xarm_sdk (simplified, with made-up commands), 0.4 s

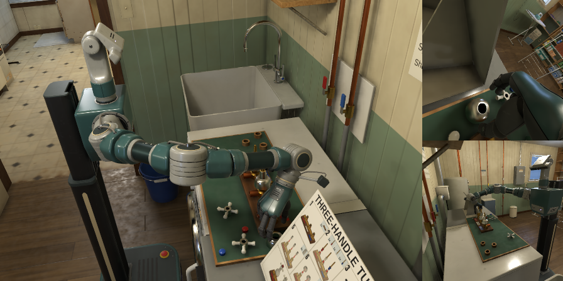R 536 -434 80, -2 -1 -100, -78 -63 2, 69, tips 15 5 124, 24 89 125, 6 89 125, -10 40 66, -22 40 59. Base. Camera 296 -1163 903, 8 83 -55, 99 -13 -6
arm.set_servo_cartesian([535.5, -433.6, 79.8, 178.7, 0.2, -51.0])
arm.set_gripper_position(607)
arm.move_thumb(14.6, 5.0, 124.2)
arm.move_index(24.1, 88.6, 125.2)
arm.move_middle(6.1, 88.6, 125.3)
arm.move_ring(-9.6, 40.3, 66.0)
arm.move_little(-21.7, 39.6, 59.3)
base.move(0.0, 0.0, 0.0)

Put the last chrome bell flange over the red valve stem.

arm.set_servo_cartesian([535.7, -433.4, 73.7, 178.6, 0.5, -53.7])
arm.set_gripper_position(611)
arm.move_thumb(14.6, 4.8, 124.2)
arm.move_index(24.0, 88.8, 125.1)
arm.move_middle(6.1, 88.7, 125.3)
arm.move_ring(-9.7, 40.2, 65.3)
arm.move_little(-21.5, 39.6, 59.3)
base.move(0.1, 0.0, 0.0)
